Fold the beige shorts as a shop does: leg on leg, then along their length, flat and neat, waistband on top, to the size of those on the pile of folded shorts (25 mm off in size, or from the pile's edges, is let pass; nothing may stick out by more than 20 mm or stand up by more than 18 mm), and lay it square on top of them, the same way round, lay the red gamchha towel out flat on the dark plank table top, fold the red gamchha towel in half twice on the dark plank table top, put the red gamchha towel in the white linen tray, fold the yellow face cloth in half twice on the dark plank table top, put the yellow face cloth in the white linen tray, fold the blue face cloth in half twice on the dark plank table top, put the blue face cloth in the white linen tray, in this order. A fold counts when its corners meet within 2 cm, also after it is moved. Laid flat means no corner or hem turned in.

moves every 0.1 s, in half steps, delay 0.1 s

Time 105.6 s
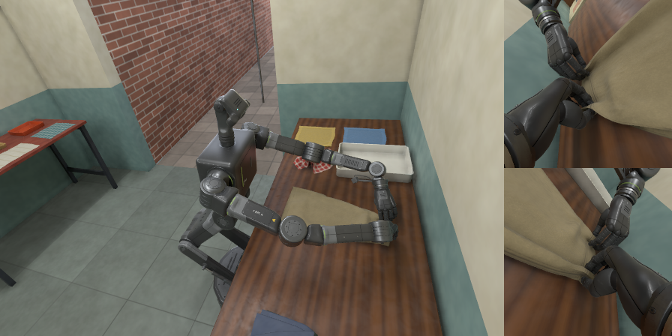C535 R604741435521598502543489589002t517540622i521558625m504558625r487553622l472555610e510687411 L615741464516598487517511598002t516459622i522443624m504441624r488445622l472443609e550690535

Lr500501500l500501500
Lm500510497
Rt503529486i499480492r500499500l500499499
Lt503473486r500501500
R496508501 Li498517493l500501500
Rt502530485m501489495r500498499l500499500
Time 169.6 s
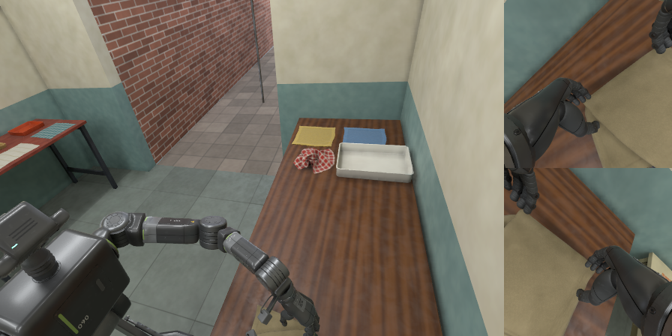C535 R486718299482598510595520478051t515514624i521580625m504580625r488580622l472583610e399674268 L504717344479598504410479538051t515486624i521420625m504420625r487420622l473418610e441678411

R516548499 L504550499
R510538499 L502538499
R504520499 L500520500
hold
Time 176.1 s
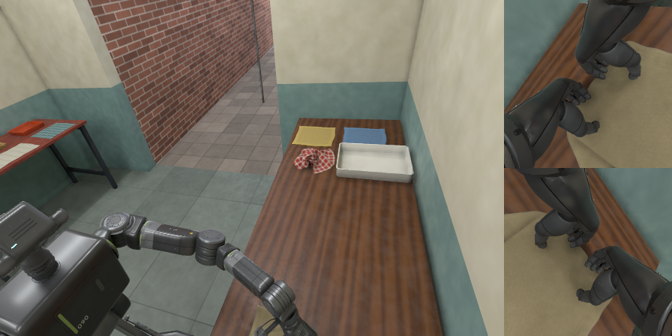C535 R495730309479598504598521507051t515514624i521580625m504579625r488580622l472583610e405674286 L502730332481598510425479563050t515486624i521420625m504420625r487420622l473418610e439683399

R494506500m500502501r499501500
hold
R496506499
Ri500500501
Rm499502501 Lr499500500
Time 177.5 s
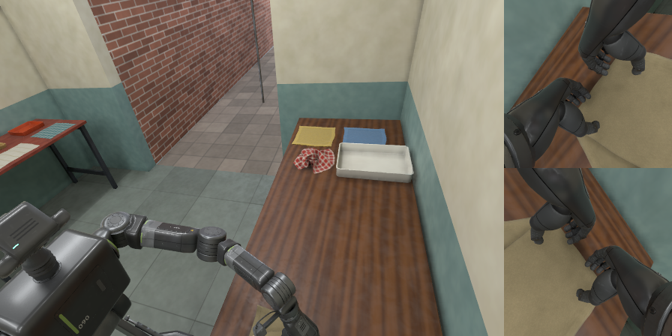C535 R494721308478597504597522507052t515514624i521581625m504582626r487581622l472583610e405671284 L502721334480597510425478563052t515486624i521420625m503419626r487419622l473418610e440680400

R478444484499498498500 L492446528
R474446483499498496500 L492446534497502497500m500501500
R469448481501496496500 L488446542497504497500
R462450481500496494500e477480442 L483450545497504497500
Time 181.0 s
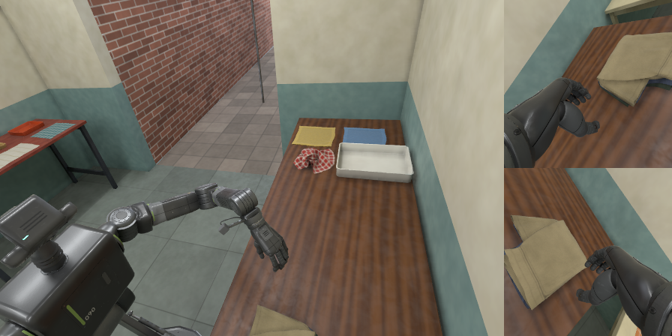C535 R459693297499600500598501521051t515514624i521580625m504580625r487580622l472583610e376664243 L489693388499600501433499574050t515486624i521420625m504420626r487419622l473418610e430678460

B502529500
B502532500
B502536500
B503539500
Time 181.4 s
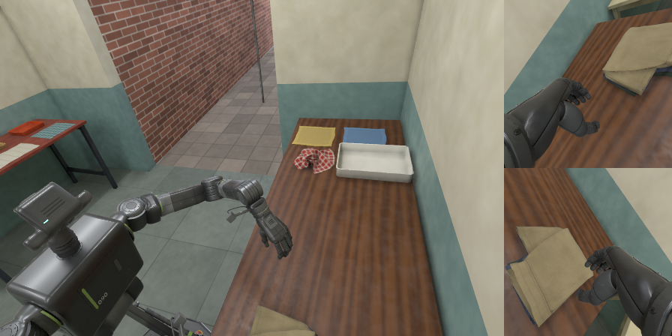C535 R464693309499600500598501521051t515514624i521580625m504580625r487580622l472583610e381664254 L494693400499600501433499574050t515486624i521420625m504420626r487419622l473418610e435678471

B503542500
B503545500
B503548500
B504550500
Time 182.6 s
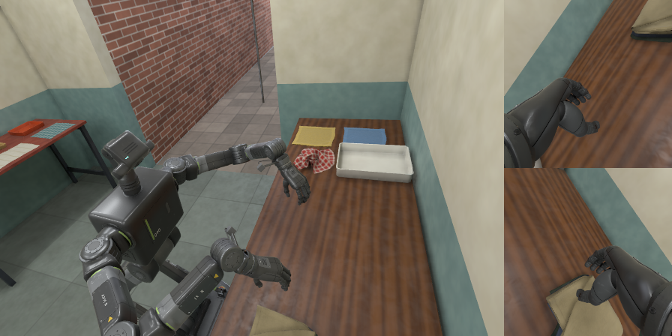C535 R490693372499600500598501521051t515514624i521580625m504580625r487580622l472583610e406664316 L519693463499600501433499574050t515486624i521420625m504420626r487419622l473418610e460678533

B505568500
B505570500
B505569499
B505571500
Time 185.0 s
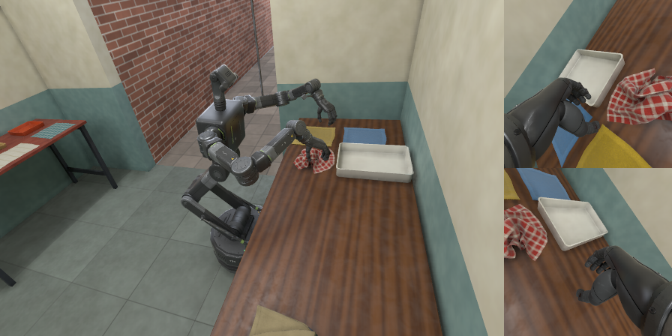C535 R554693531499600500598501520051t515514624i521580625m504580625r487580622l472583610e470664475 L584693621499600501433499574050t515486624i521420625m504420626r487419622l473418610e525678692

B503543500
B503540500
B502537500
B502534499
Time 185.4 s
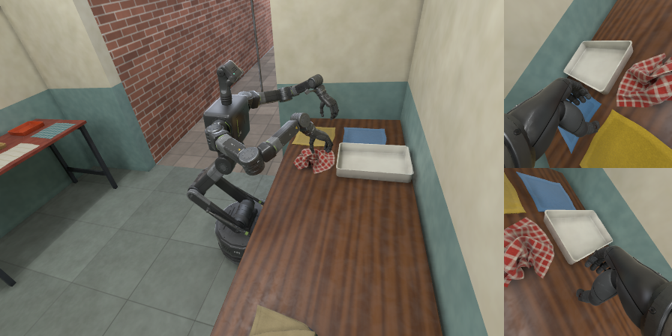C535 R561693547499600500598501520051t515514624i521580625m504580625r487580622l472583610e477664492 L591693638499600501433499574050t515486624i521420625m504420626r487419622l473418610e532678709

B502530499
B502526500
B502523500
B502519500
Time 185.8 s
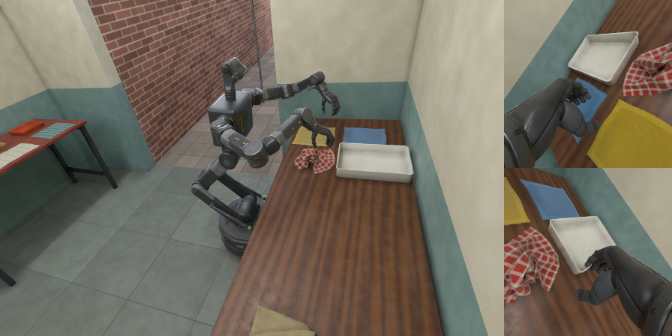C535 R566693559499600500598501520051t515514624i521580625m504580625r487580622l472583610e482664504 L596693649499600501433499574050t515486624i521420625m504420626r487419622l473418610e537678721

B501516500
B501512500
B500508500
B500504500
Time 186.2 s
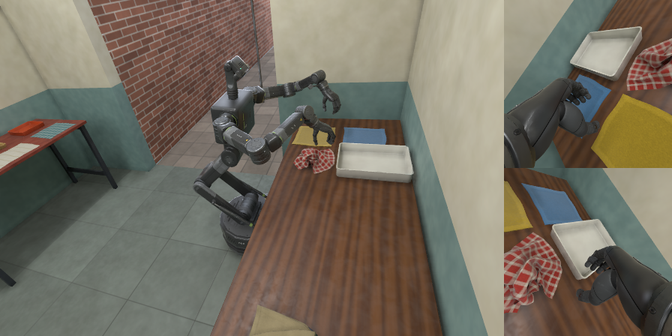C535 R568693565499600500598501520051t515514624i521580625m504580625r487580622l472583610e485664511 L598693655499600501433499574050t515486624i521420625m504420626r487419622l473418610e540678728

hold
hold
hold
hold
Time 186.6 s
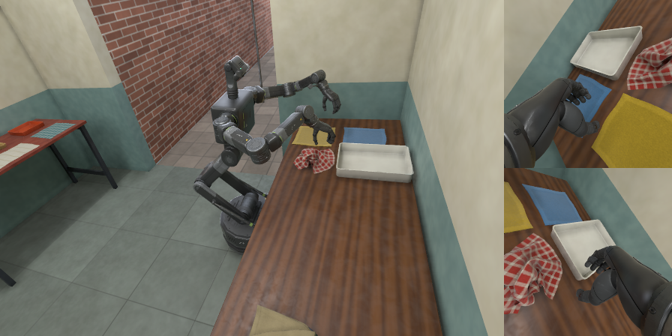C535 R568693565499600500598501520051t515514624i521580625m504580625r487580622l472583610e485664512 L598693655499600501433499574050t515486624i521420625m504420626r487419622l473418610e540678729

hold
R496498501500496500500t500501500m500499500l500499500 L494498496499508498500r500501500
R494498500499492498500t500502500i500498500m500498500r500499500 L492498488501516496500r500502500l500501500
R492500501497486499500t500505500i500497500m500499500l500499500 L489498480500528494500t500495500i500502500m500502500
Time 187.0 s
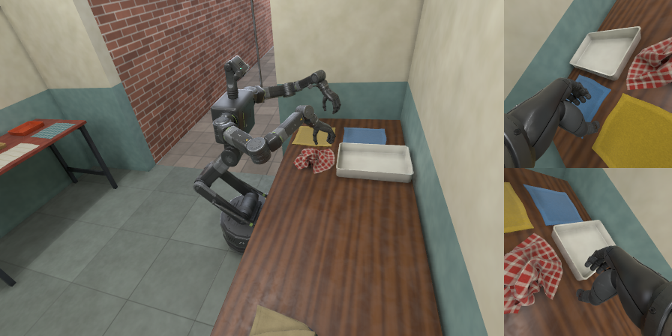C535 R568693565499600500598501522051t515514624i521580625m504580625r487580622l472582610e485664512 L598693655500600501436499576050t515486624i521420625m504420626r487420622l473418610e540679729

R490500501497482499500t500502500m500498500r500498500 L486498475499534492500t500498500m500503500r500502500
R490502501497480499500t500504500i500498500l500498500 L485500473499538490500t500496500i500503500m500502500l500502500
R492502501497480497500t500508499i500495499m500497499r500498500l500497500 L486502475501538489500t500490498i500506499m500503499r500502500l500503500
R491504503497480497500t500501500i500499500m500500501 L486504475501536489500t500499500i500501500m500501500
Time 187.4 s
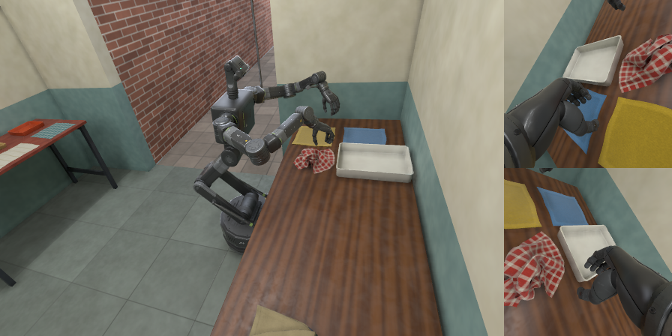C535 R567694565500600498594501533044t515518624i521576625m504578625r487578622l473580610e484664511 L596694650506600500455503589044t515482624i521423625m504423625r487422622l472420610e541680727

R491504503497482499500t500504500i500497500m500498500r500498500 L486506475499534492500t500496500i500502500m500503500r500502500
R491506503497482499500t500497501i500501501 L486508477499534492500t500504501i500499500m500501500
R492506501497482499500i499500500m500497500r500498500l500499500 L488508477499534492500t500502500r500502500l500501500
R492510503499484498500t500498500l500498500 L488508477499532492500t500502500i500501500l500502500
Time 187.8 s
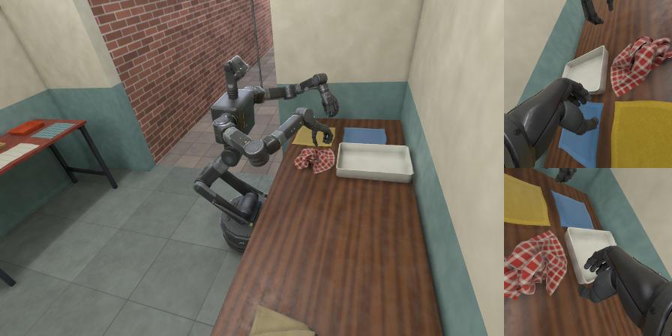C535 R566695566502600496589500545039t515521624i521574626m504575625r487576622l473579610e483666511 L594695646512599498478504597039t515479624i521425625m504425625r487424622l472422610e542682725

R492510503499484498500i500499500r500498500l500499500 L488508477499532492500m500501500l500501500
R492512501497484499500l500499500 L487510479502530493500t500496500i500501500l500501500
R492512501497484499500r500498500l500499500 L489512478502528493500t500499500i500501500m500502500r500501500
R492512501497486499500t500505500i500498500m500498500l500498500 L489514478500526494500t500497500i500501500m500501500l500502500
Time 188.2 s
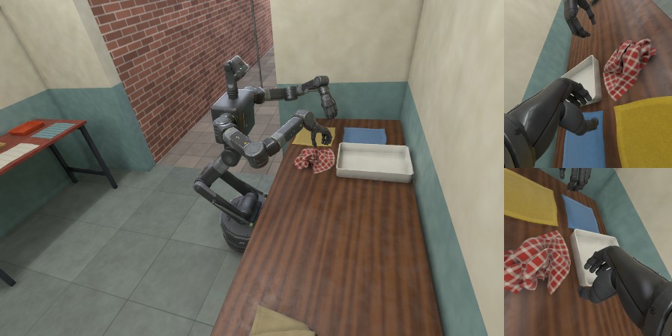C535 R565698566503600495584500555039t515520624i521574626m504574625r487574622l472577610e482668510 L592698641516599496499505600037t515479624i521426625m504426625r487425622l472423610e543683722

R492514503497488499500t500502500l500499500 L489514480500526494500t500492499i500505500m500502500r500502500
R492514503497488499500t500504500i500497500l500499500 L489514480500524494500t500499500i500499500m500500501
R492516503499488498500t500499500i500499500r500499500l500499500 L489516478500524494500t500496500i500502500m500502500l500501500
R494516500499488498500t500499500 L489518480500522494500t500504501i500500501m500501500
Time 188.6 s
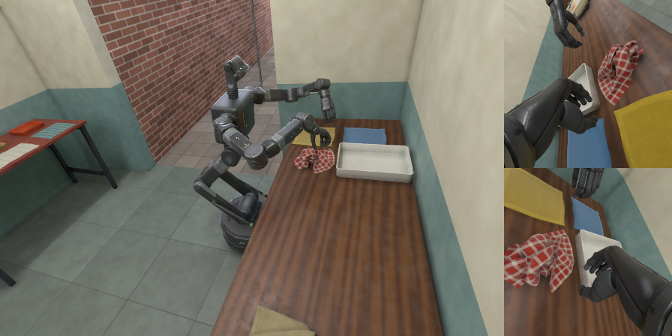C535 R564701566505600493579500562034t515523624i521571626m504572625r487573622l472575610e481669510 L590701637519598492516504599032t515475624i521428625m504427626r487427622l472425610e544685719

R494518502497488499500t500499500m500499500l500498500 L489518480501520496500i500501500r500501500l500501500
R494520502498490501500 L489518480499518496500t500503500
R494520502500490500500i500499500r500499500 L492518482499518496500m500501500l500501500
R494520502500492500500t500501500 L492520482499516496500
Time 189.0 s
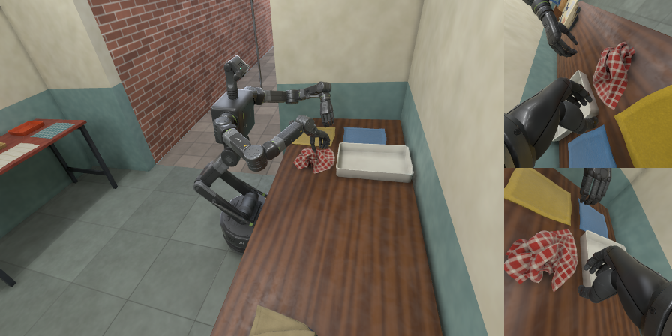C535 R563705567506600493574501568034t515522624i521571626m504571625r487572622l472574610e481671510 L589705633521597489530504595033t515478624i521429625m504428625r487428622l472426610e545687716

R494520502499492498500t500499500 L492522482501516496500i500499500r500501500l500501500
R494522502497492499500t500501500m500499500 L490522482501514496500t500495500i500501500m500501500
R496524501e497504499 L492522482501512496500t500499500
R496524501500494500500 L492524482499510498500t500497500i500502500m500501500
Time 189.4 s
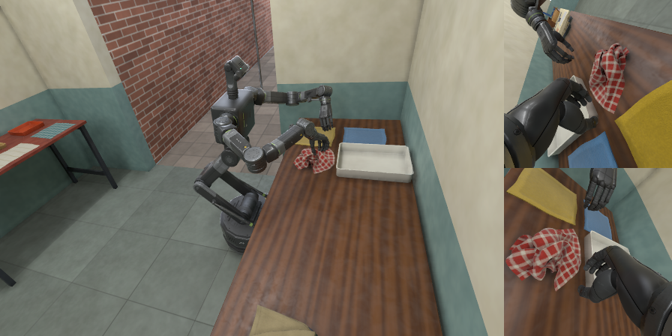C535 R562709567507599492570501572033t515522624i521570626m504571625r487571622l472573610e480674509 L587709629523597487540503592031t515475624i521429625m504430625r487429622l472427610e545690713

R496524501r500499500l500499500 L492526484499508498500t500501500
R496526499500496500500t500501500 L492524484499508498500t500501500
R496526499 L492524484501506497500e499506492
R498526501497498499500 L492526482499504498500i500499500e499506492
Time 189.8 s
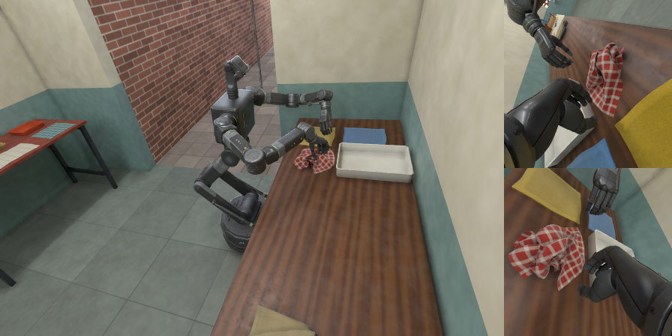C535 R562715567507600493568501574032t515523624i521570626m504570625r487571622l472573610e479675509 L586715625523596486545502589030t515476624i521431625m504430625r487429622l472427610e545692710

R498528501499498498500 L492528484499502498500
R499534503 L492532484
R499536503 L497536484
R499544504 L499546484
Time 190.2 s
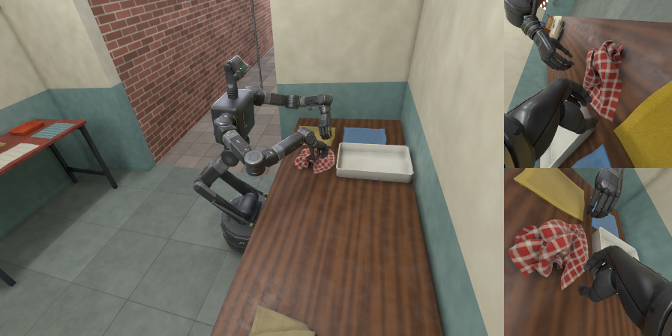C535 R562721567507599493567501574032t515523624i521570626m504570625r487570622l472573610e479678510 L585721622524596485547502588031t515476624i521430625m504430625r487429622l472427610e545694709

R500554506 L503554482
R501562510 L507560483
R501564510 L507564483
R501554508 L506554487
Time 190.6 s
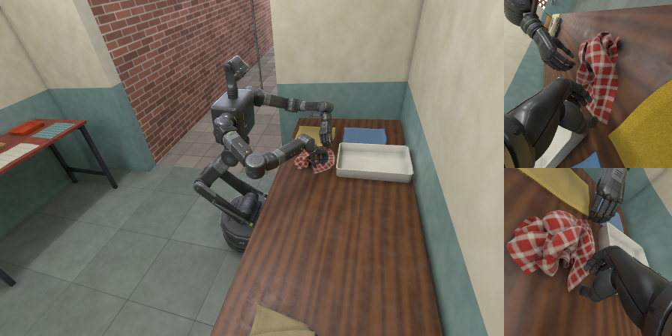C535 R562733568507599493567501574032t515523624i521570626m504570625r487570622l472573610e479683511 L587732618523596485547502588031t515476624i521430625m504430625r487429622l472427610e544698706

R500538506 L503540491
R499520504 L501520496
hold
hold
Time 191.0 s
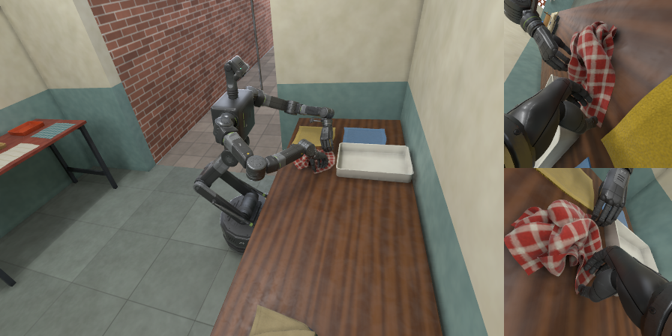C535 R563740569507599493567501574032t515523624i521570626m504570625r487570622l472573610e479687512 L587740617524596485547502588031t515476624i521430625m504430625r487429622l472427610e543702703

hold
R498498501
hold
L501498502
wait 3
R498500501 L497500499
R498502501 L496502499
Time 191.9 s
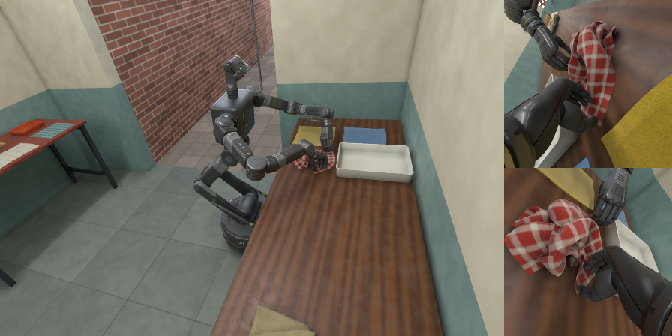C535 R563740569507599493567501574032t515523624i521570626m504570625r487570622l472573610e479687512 L588740617524596485547502588031t515476624i521430625m504430625r487429622l472427610e543702703

R499504503 L494504500
R497502503 L492502503
L494500502
hold
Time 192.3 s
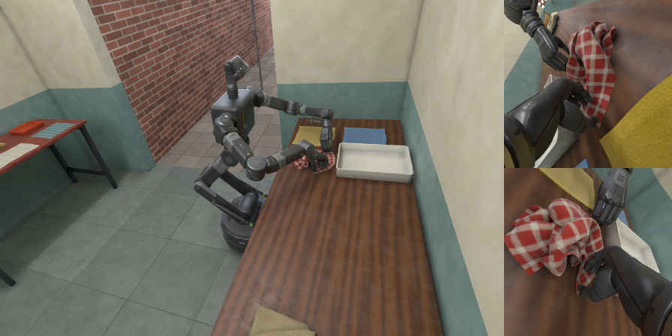C535 R562741569507599493567501574032t515523624i521570626m504570625r487570622l472573610e479688512 L587741617524596485547502588031t515476624i521430625m504430625r487429622l472427610e542702703

hold
R500500500
R500502500 L500500500
R498502501 L500502500
R498504501 L500504500
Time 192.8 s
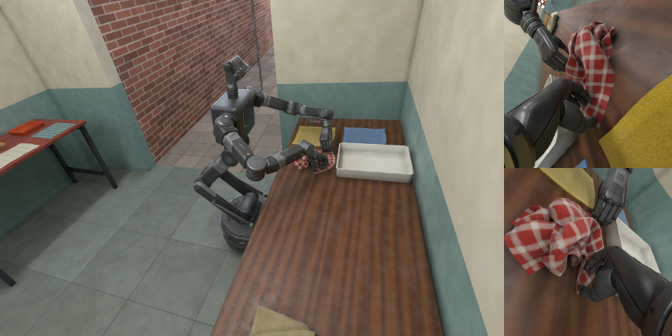C535 R562741569507599493567501574032t515523624i521570626m504570625r487570622l472573610e479688513 L587741617524596485547502588031t515476624i521430625m504430625r487429622l472427610e542703703

R498504501 L500504500
R498506501 L500506500
hold
Li500500501
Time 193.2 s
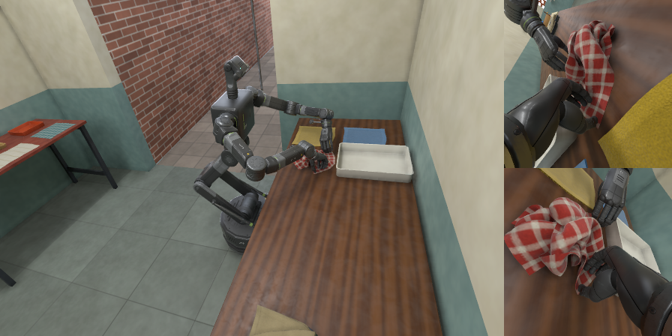C535 R562741570508599493567500574032t515523624i521570625m504570625r487570622l472573610e479688513 L587741616524596485547502588030t515476624i521430625m504430625r487429622l472427610e542703703

hold
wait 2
Rt500502500i500499500m500498500r500498500l500498500 Lt500498500i500501500m500501500r500502500l500502500
Rt500507499i500497500r500494500l500494500 Lt500496500i500502500r500507500l500507500
Rt501515497i500492498m500496499 Lt501491498i500505499m500503499l500507500
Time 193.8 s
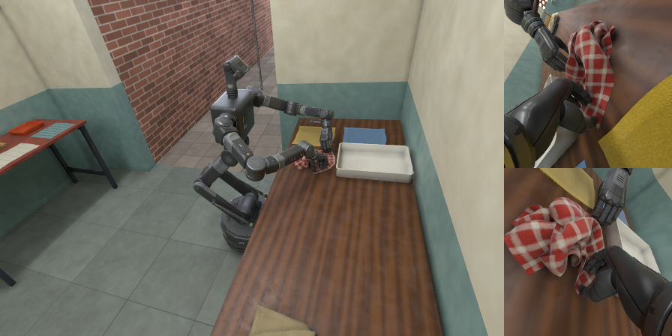C535 R563741570508599493567500574030t515524624i521570625m504569625r487569622l472571610e479688513 L587741616523596485547503588029t515475624i521431625m504431625r487430622l472428610e542703703

Rt502518495i500489497m500495498r500496500l500495500 Lt500501500i500501500m500501500r500499500l501500500
Ri500491498r500497500l500497500 L501504502t500501500i500502500m500502500r500498500l500498500
Rt500505499m500497500r500497500l500497500 Lt500497500i500502500r500502500l500502500
Rt499498502i500499501r500497500 Lt501488497i500506498m500502499
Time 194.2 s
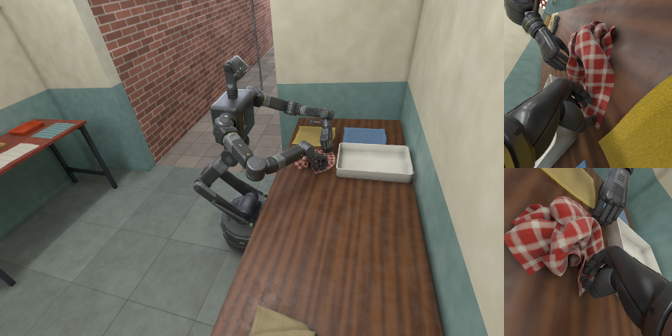C535 R563742570508599493567500574005t517542620i521560623m504564623r487563622l472565610e479689513 L587741616523596485547503588025t515473624i521432625m504433625r487433622l472431610e542703703

R497504499t498485505i500508503m500503502r500504500l500504500 Lt501484496i500509498m500503499r500504500l500504500
Rt499489503i500507502m500502501r500503500l500503500 L499504503t499504501i500501500m500501500r500499500l500499500
Rt499491502i501507502m500501501 Lt499507502i500496501m500499500r500501500l500501500
Rt500493501i501507502 L499504503t500501501i500499501m500501500r500502500l500502500
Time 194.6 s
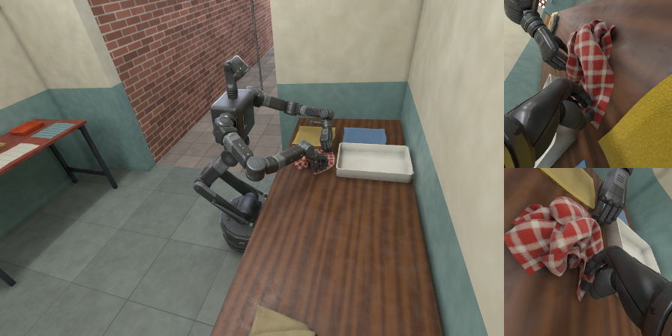C535 R562742569508599493567500574015t515534623i521561624m504565625r487565622l472567610e479688513 L587742616524596485546502589013t515465623i521438624m504435624r487436622l472434610e542703703

R498504501t500493502i501508502 Lt501491498i500502500m500503500r500503500
Rt500492502
Ri500509503 L500506500t500495499m500502500r500502500l500502500
Rt500497501i500504502m500498500r500499500l500499500 Lt499500500r500502500
